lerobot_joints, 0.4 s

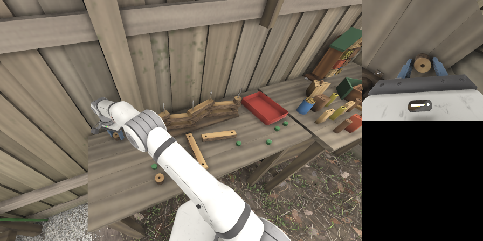R joints -63 68 48 0 64 66, 392 655 18, 0 0 -100, 5 100 0, 54. Torso joints 534. Base. Head 16 48. Camera -1 172 713, 64 18 -74, 27 -96 0
{"j1.pos": -63.2, "j2.pos": 68.1, "j3.pos": 47.5, "j4.pos": 0.0, "j5.pos": 64.5, "j6.pos": 65.9, "grip.pos": 49, "t1.pos": 533.8, "forward.pos": 0.0, "left.pos": 0.0, "turn_left.pos": 0.0, "pan.pos": 15.8, "tilt.pos": 48.0}

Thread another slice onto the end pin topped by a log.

{"j1.pos": -63.2, "j2.pos": 68.1, "j3.pos": 47.5, "j4.pos": 0.0, "j5.pos": 64.6, "j6.pos": 65.9, "grip.pos": 24, "t1.pos": 533.8, "forward.pos": 0.1, "left.pos": 0.0, "turn_left.pos": 0.0, "pan.pos": 15.7, "tilt.pos": 48.0}
